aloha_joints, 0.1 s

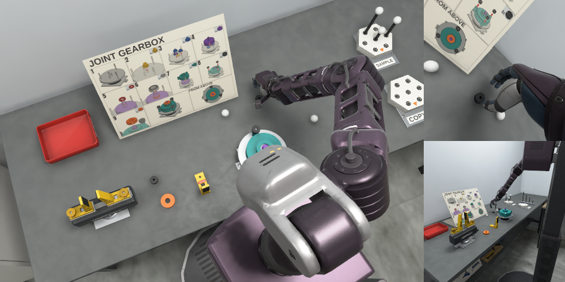R joints 52 47 -115 66 -3 -23 118, 472 -330 62, -1 0 -100, 99 -17 -1, 38, tips 13 14 105, 20 64 105, 5 64 105, -8 34 55, -18 33 50. Torso joints 926. Base. Camera 73 91 1207, 28 -16 -95, -52 -86 0
[0.908, 0.815, -2.009, 1.154, -0.053, -0.404, 2.052, 0.47, 0.013, 0.014, 0.105, 0.020, 0.064, 0.105, 0.005, 0.064, 0.105, -0.008, 0.034, 0.055, -0.018, 0.033, 0.050, 0.926, 0.000, 0.000, 0.000]

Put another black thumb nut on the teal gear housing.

[0.892, 0.805, -1.998, 1.135, -0.066, -0.400, 2.058, 0.47, 0.013, 0.014, 0.105, 0.020, 0.064, 0.105, 0.005, 0.064, 0.105, -0.008, 0.034, 0.055, -0.018, 0.033, 0.050, 0.926, 0.000, 0.000, 0.000]
